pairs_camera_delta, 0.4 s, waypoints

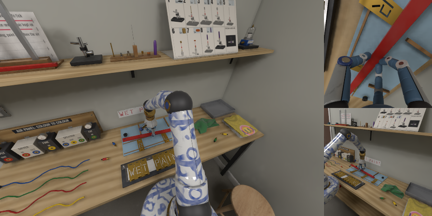R -78 184 838, 0 79 62, -37 -57 73, 17, tips 0 -27 147, 5 9 144, -10 8 143. Base. Camera 1577, 0 -78 -62

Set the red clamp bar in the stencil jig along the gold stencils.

position x=+7 y=+11 z=-67 rotation rx=+1.0 ry=+0.4 rz=-1.9 grip=-15 thumb thumb_x=+0 thumb_y=+12 thumb_z=-5 index index_x=-3 index_y=-11 index_z=-4 middle middle_x=+2 middle_y=-4 middle_z=-2 | base forward=+0 left=+0 turn_left=+0.0
